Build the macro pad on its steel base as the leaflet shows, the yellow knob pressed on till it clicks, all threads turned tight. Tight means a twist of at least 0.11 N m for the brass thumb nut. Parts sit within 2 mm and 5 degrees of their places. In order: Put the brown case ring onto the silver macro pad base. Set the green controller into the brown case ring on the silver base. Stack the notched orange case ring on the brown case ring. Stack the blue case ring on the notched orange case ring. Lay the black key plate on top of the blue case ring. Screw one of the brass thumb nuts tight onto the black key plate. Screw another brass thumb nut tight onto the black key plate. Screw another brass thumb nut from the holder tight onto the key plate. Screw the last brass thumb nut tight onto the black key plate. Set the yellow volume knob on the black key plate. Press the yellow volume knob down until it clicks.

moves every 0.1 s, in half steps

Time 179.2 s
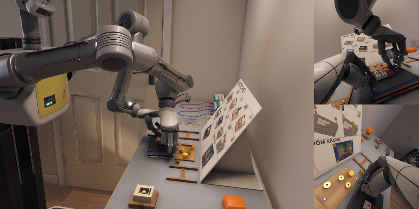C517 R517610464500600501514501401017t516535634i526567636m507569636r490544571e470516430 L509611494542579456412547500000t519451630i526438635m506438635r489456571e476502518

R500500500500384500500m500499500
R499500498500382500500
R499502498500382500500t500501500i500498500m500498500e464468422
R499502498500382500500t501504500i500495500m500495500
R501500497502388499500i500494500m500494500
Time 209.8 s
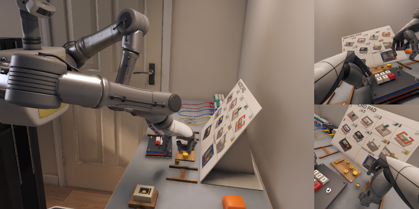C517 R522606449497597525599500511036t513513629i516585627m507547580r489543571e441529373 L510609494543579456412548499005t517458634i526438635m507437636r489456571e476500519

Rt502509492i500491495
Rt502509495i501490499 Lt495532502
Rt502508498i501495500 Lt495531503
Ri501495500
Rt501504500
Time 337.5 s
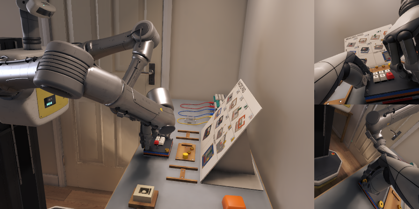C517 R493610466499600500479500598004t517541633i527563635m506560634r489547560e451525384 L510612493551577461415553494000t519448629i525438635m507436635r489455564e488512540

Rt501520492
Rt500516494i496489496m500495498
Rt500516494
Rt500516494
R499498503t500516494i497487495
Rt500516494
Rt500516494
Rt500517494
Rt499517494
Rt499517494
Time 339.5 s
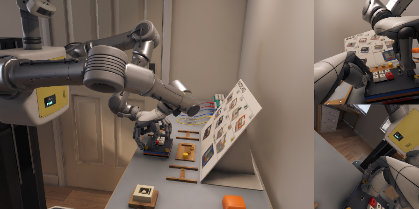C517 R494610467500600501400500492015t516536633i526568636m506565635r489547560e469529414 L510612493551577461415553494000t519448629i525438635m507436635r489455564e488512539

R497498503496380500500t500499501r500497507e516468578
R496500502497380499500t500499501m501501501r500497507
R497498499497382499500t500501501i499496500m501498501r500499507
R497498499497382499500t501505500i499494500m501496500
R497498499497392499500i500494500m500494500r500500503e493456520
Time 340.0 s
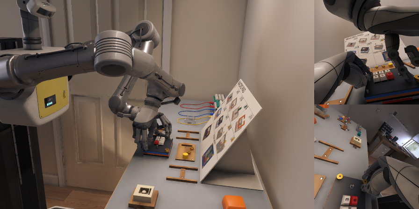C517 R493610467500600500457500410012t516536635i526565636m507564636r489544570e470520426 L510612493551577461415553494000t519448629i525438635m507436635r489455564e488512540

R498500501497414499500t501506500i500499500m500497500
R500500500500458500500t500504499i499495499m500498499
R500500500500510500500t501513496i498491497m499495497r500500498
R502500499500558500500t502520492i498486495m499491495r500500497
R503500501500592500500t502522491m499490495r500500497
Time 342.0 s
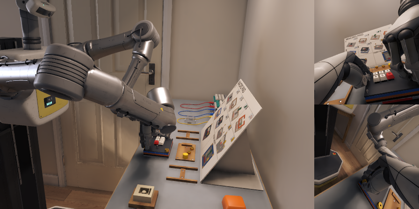C517 R493610466500600500474500597006t517540634i526563636m506560635r489546560e452527385 L510612493551577461415553494000t519448629i525438635m507436635r489455564e488512540

R502500504500406500500i500501500
R500498504500388500500t500500499i499501500m500501500
R500500504498380501500t500499500m500502500
R499500503498380501500t499496500i499504500m500506500
R499500503498380501500i499504499m500507500r500499505e543490601
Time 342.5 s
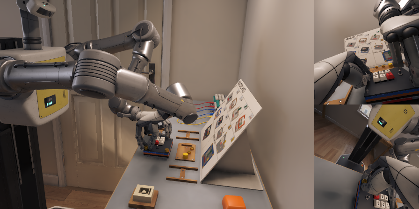C517 R494610467500600501406500533012t516537634i527567636m506563635r490545561e465531405 L510612493551577461415553494000t519448629i525438635m507436635r489455564e488512540

R497498503497380499500i499502499m501506500r500499506
R497498503497380499500i500499500m501502501r500499506
R497498503497380499500i500499500m501499501r500499505
R498498501497380499500i500499500
R498498501497380499500t501504500i500496500m500498500r500500503
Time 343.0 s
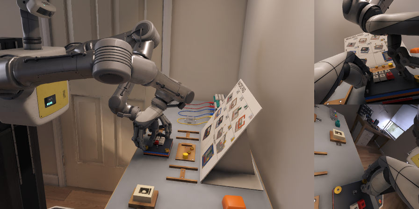C517 R493610468500600501424501435017t516534634i526568636m507567636r490543570e471524423 L510612493551577461415553494000t519448629i525438635m507436635r489455564e488512539

R497498499497380499500t501505500i500494500m500495500e497454536
R497498499497392499500t501505500i500494500m500494500
R497498499497414499500t501504500i499499499m500494499
Rt500505498i499496498m500498498
R500500500499510498500t501513495i498491497m499495497r500500497
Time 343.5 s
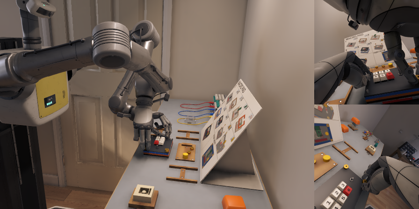C517 R493609467500600500493500400009t517539635i526565636m507562636r490544571e469515427 L510612493551577461415553494000t519448629i525438635m507436635r489455564e488512540

R503500501500558500500t502519492i498487496m499492496
R503500501500592500500t501516494i498489497m499493497r500500497
R502500499500612500500t501517494i498489496m500493497r500500497e507542486
R502500499500618500500t501519493i497487495m500492496r500500497
R501498497500620500500t501520492r500500497
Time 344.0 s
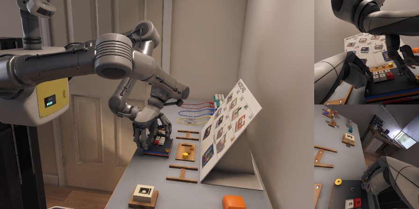C517 R493610468500600499426500433006t517541634i527563636m507561635r490544566e471524425 L510612493551577461415553494000t519448629i525438635m507436635r489455564e488512540

R501498497502620499500t501520492i497487495r500500497
R501500497502620499500t501520492r500501497
R501498497502618499500t501520492r500501497
R501498497502618499500t501520492e467512412
R498498496502620499500t501520492r499501498
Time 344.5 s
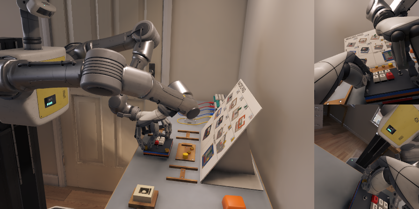C517 R494610467500600499405500531005t517541634i527563636m507561634r490545562e466530406 L510612493551577461415553494000t519448629i525438635m507436635r489455564e488512540

R498498496502620499500t501520492
R497498499502620499500t501520492r499502499
R497498499504608498500t501520492
R497498499504586498500t501520492
R498498501504554498500t501520492
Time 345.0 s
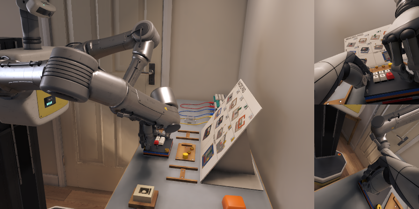C517 R493610466499600499470500595005t517541634i527563636m507561634r488547560e453527385 L510612493551577461415553494000t519448629i525438635m507436635r489455564e488512540

R499498503502526499500t501520492
Rt501520492m500494497e497494499
Rt501520492i497487495
Rt501520492
Rt501520492
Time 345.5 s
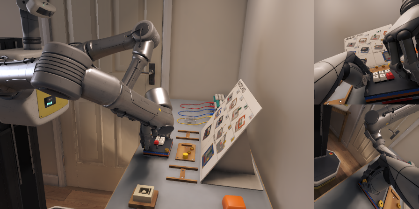C517 R493610466500600500481500598005t517540634i527563636m507561634r488547560e451526383 L510612493551577461415553494000t519448629i525438635m507436635r489455564e488512540

R501498502500486500500t500510497i498493498m500497499
R501498502500464500500t500499500i499500500m500499500
R501498502500436500500i500501500m500501500
R502500504500408500500
R500500504498388501500t500500499i500500499m500501499
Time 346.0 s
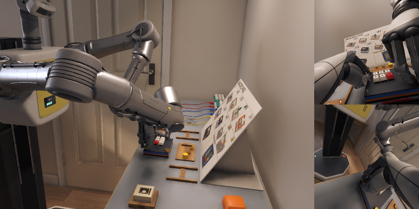C517 R494610467500600501443499582009t517538634i527565636m507562635r488547560e457530390 L510612493551577461415553494000t519448629i525438635m507436635r489455564e488512540

R500500504498382501500t500499500i500500499m500501500
R499500503497380499500t500497500i500503500m500504500e552498602
R499500503497380499500
R497500503497382499500m500503500
R497498503497380499500m500501500r500499502
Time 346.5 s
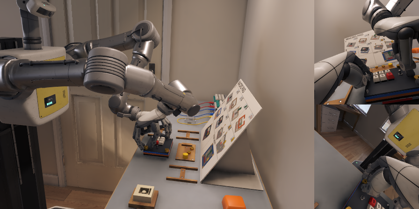C517 R493610467500600501400500492016t516536634i527568636m507566634r488547560e469530413 L510612493551577461415553494000t519448629i525438635m507436635r489455564e488512539

R499498503497380499500i499500499r501498506e517470575
R498498501496380500500t500499501i499499500m500500501r501497507
R498500501497382499500t500502501i499495500m500498501r500498509
R496500500497382499500t501504500m500496500
R497500499497392499500t501505500i499494500m500495500r500500503e493454520
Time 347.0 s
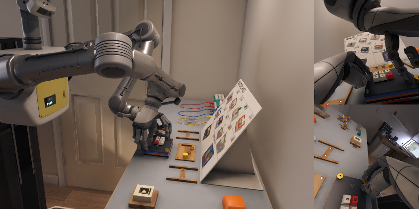C517 R493610468500600501457500410012t516537635i526565636m507565635r489543571e470521426 L510612493551577461415553494000t519448629i525438635m507436635r489455564e488512539

R497498499497414499500t501505500i499499500m500499500
Rt500503499i499496498m500499499
R500500500500510500500t501511496i499492497m500495497r500500498
R502500499500558500500t502519492i498488495m499491495r500500497
R502500499500594500500t502522491i498488495m499490495r500500497
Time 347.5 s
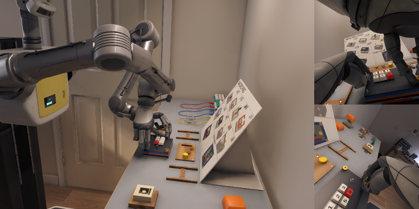C517 R493610468500600500476500403007t517540634i526563635m507563635r489544570e470518427 L510612493551577461415553494000t519448629i525438635m507436635r489455564e488512540

R502500499500612500500t502521492i498489496m499490496r500500497
R502500499500618500500t502520492m500490496r500500497
R501498497500618500500t501520492r500500497e496536458
R501498497502620499500t501519492i497488496r500500497
R501498497502620499500t501519492r500501497
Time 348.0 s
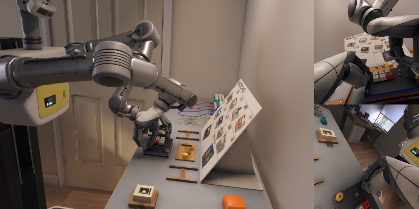C517 R494610468500600499405500469005t517541633i527563635m506561634r489544565e470528419 L510612493551577461415553494000t519448629i525438635m507436635r489455564e488512540

R500498496502618499500t501519492r500501497
R498500496502618499500t501519492r500501497
R499498498502620499500t501519492r500501498
R499498498502620499500t501519492e448496404
R497498499502620499500t501519492r500502499
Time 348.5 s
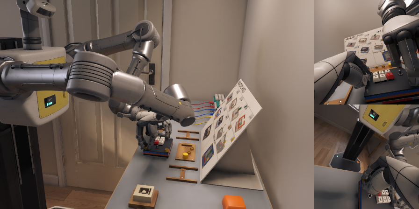C517 R494610467499600499426500567004t517541633i527563636m506561634r489545561e461531396 L510612493551577461415553494000t519448629i525438635m507436635r489455564e488512540

R497498499502608499500t501519493i496487495m500493497
R498498501504584498500t501519493
Rt500510497i498494498m500496499
R501498502502490499500t500501500i501500500m500499500r500499500
R502498504500442500500t500500499i500501500m500501500
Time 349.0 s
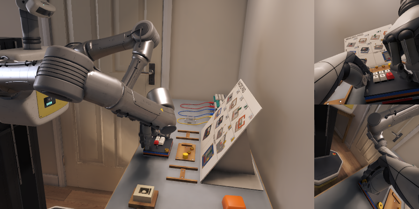C517 R493610466500600500471500596006t517540634i527563636m506561635r489547560e452528385 L510612493551577461415553494000t519448629i525438635m507436635r489455564e488512540

R502500504500406500500t500500499i500501500
R500500504500386500500t500500499m500501499
R500500504498380501500t500499500i500500499m500502500e560508601
R500500504498378501500t500497500i500502499m500504500
R499498503498378501500m500504500
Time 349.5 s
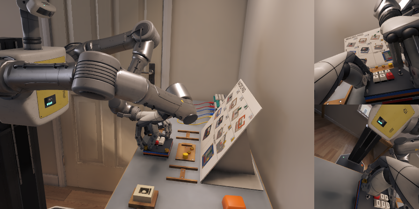C517 R494610467500600501406500534011t517538633i528566635m506564634r489546560e465531404 L510612493551577461415553494000t519448629i525438635m507436635r489455564e488512540

R497498503497380499500t500499500i500502500
R497498503497380499500m500501500r500500501
R496500502496378500500t500499500i499500500r500498505e518468577
R496498502496380500500t500498501i498500500m500500501r500497507
R496498502497380499500t500500501i498496500m500499501r500498509
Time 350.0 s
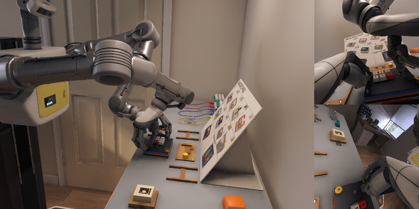C517 R493610468500600501423501436015t516536633i527568635m506566634r489544565e471525423 L510612493551577461415553494000t519448629i525438635m507436635r489455564e488512539

R496498500498378501500t500502501i499495500m500497501
R497498499498390501500t501504500i500495500m500496500e494456522
R497498499497414499500t501505500i500501500m500495500
R500498500497458499500t501504500m501500500r500500501
R502498499498508501500t500502499i499496499m500498499
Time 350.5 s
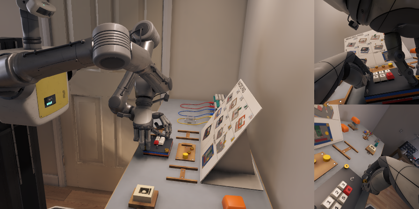C517 R493610468500600500493500400010t517539635i526566636m507563636r489543571e469516427 L510612493551577461415553494000t519448629i525438635m507436635r489455564e488512540

R502498499498558501500t501510496i499491498m500495497r500500498
R502500499500594500500t501516494i498489497m499491496r500500497
R502500499500612500500t502518493m500490495r500500497
R502500499500618500500t502520492i498490496m500490495r500500497
R502498499500620500500t502520492i498489496m500490495r500500497e496538458
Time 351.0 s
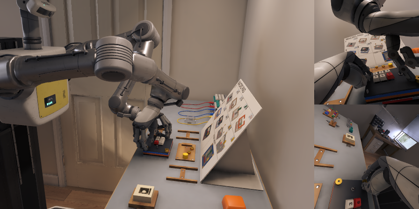C517 R493610468500600499426500433006t517541633i526563636m507562635r489543568e471525424 L510612493551577461415553494000t519448629i525438635m507436635r489455564e488512539

R501498497500622500500t502520493r500500497
R501498497502620499500t501519493r500501497
R500498496502620499500t501519492i497488496m499491496r500501497
R500498496503620501500t502519492r500501497
R499498498503620501500t502519492r500501497
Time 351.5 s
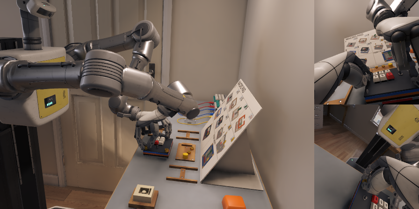C517 R494610467500600499405500530005t517541633i527563636m506561634r489544563e466532406 L510612493551577461415553494000t519448629i525438635m507436635r489455564e488512540

R499498498502620499500t501519492e448498404
R499498498502622499500t501519493m500493497r500501499
R497498499502608499500t501519492i496487495r500502499
R498498501504586500500t501519492
R501498502504554498500t501519492
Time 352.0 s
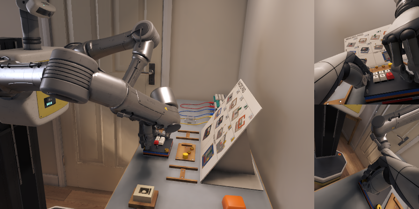C517 R493610466499600499469500595005t517541633i526564636m506560634r489547560e453528385 L510612493551577461415553494000t519448629i525438635m507436635r489455564e488512540

R501498502502526499500t501520492
Rt501520492m500494497
Rt501520492
Rt501520492
R501498502500486500500t501510497i499493498m500497499
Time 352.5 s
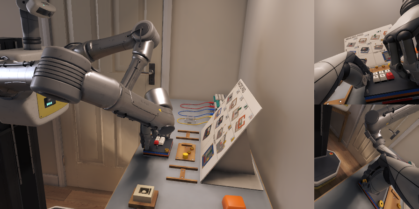C517 R493610466499600500481500598005t517541633i526564636m506560634r489547560e450528383 L510612493551577461415553494000t519448629i525438635m507436635r489455564e488512540

R501498502500464500500t500499500i500499500m500499500
R502498504500434500500i500501500m500501500
R502500504500406500500e554518569
R500500504500388500500t500500499i499500500m500501500
R500500504498380501500t500499500i499500500m500502500
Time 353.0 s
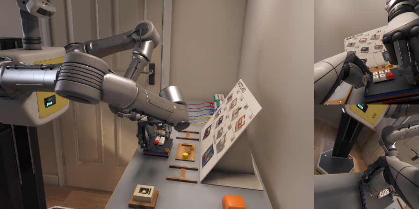C517 R494610467500600501428499569009t517539634i526566636m506561634r489547560e460531394 L510612493551577461415553494000t519448629i525438635m507436635r489455564e488512540

R499498503498378501500t499497500i499502499m500504500
R497498503497378499500m500504500
R497498503497378499500i500502499m500503500
R497498503496380500500i500501500e527474588
R497498503496380502500i500499500r500498504
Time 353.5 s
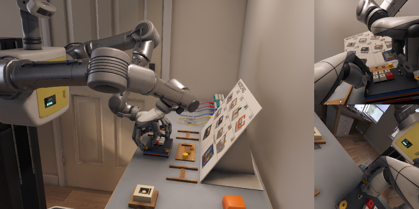C517 R493610467500600501404501472015t516536634i526569635m506566634r489547560e470529417 L510612493551577461415553494000t519448629i525438635m507436635r489455564e488512539

R496498502498380501500t500499500r500497507
R496500502498380501500t500501501i500497500m501498501r500497510
R498498501497378499500t500502501i500495500m501497501e497452536
R498498501497392499500t500503501i500495500m501496501
R497496499497414499500t501504500i500494500m500501500
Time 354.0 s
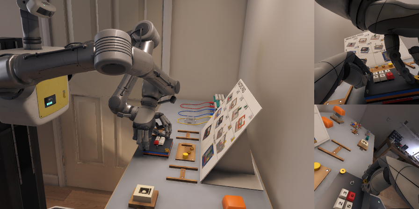C517 R493610468500600501474501403011t516537635i526565636m507564636r489543571e470519426 L510612493551577461415553494000t519448629i525438635m507436635r489455564e488512539

Rt501505500i500500499m500501500
R502498499498508501500t500502499i499497499m500498499
R500500500498558501500t501509497i499494498m500493498r500500499
R502500499500594500500t501515494i498491497m499490496r500500497
R502500499500612500500t502520492i498489496m499489495
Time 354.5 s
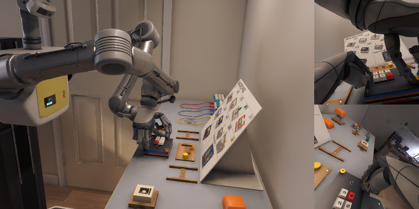C517 R493610468500600499459500409007t517539634i526563635m507563635r489543570e471521426 L510612493551577461415553494000t519448629i525438635m507436635r489455564e488512540

R502500499500618500500t502522491i498489496m499489495r500500497e504548472
R502500499500618500500t502522492i498488496r500500497
R501498497502620499500t502521492r500500497
R501498497502620499500t502521492r500501497e482530430
R500500496502620499500t502521492i496487495r500501497
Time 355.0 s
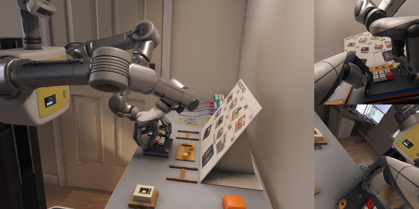C517 R494610467500600499401500490005t517541634i527563636m506561635r489544565e469531414 L510612493551577461415553494000t519448629i525438635m507436635r489455564e488512540

R501500497502620499500t501521492r500501497
R499498498502620499500t501521492r500501497
R499498498502620499500t501521492i497486495e448500404
R499498498504620498500t501521492m500492497r500501499
R499498498504608498500t501521492r500501499
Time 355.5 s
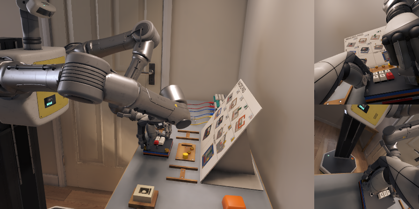C517 R494610467499600498441501581005t517541634i526564636m506560635r489545561e458531391 L510612493551577461415553494000t519448629i525438635m507436635r489455564e488512540

R498498501504584498500t501521492
Rt500511496i498493498m500496498
R501498502502490499500t500501500i500501500m500500499r500499501
R502500504500442500500t500500499e532516537
R502500504500406500500t500500499i500501500m500501500
